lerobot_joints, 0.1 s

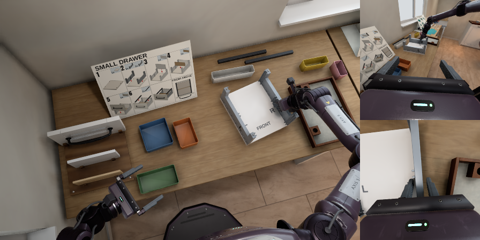R joints 72 61 -97 65 -46 4 -95, 582 -467 44, 33 7 -94, 19 -98 0, 34. L joints -36 42 45 139 -68 31 -133, 338 181 313, 35 -90 -27, -93 -36 0, 110. Torso joints 786. Base. Camera 207 117 1261, 32 -9 -94, -25 -97 1
{"right_j1.pos": 72.5, "right_j2.pos": 61.5, "right_j3.pos": -97.1, "right_j4.pos": 65.3, "right_j5.pos": -46.0, "right_j6.pos": 3.7, "right_j7.pos": -95.5, "right_grip.pos": 31, "left_j1.pos": -35.8, "left_j2.pos": 41.5, "left_j3.pos": 45.5, "left_j4.pos": 138.9, "left_j5.pos": -67.6, "left_j6.pos": 31.2, "left_j7.pos": -132.8, "left_grip.pos": 100, "t1.pos": 786.0, "forward.pos": 0.0, "left.pos": 0.0, "turn_left.pos": 0.0}

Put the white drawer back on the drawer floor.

{"right_j1.pos": 73.1, "right_j2.pos": 62.2, "right_j3.pos": -96.9, "right_j4.pos": 66.5, "right_j5.pos": -46.9, "right_j6.pos": 3.4, "right_j7.pos": -95.3, "right_grip.pos": 31, "left_j1.pos": -35.8, "left_j2.pos": 41.5, "left_j3.pos": 45.5, "left_j4.pos": 138.9, "left_j5.pos": -67.6, "left_j6.pos": 31.2, "left_j7.pos": -132.8, "left_grip.pos": 100, "t1.pos": 786.0, "forward.pos": 0.0, "left.pos": -0.1, "turn_left.pos": 0.0}
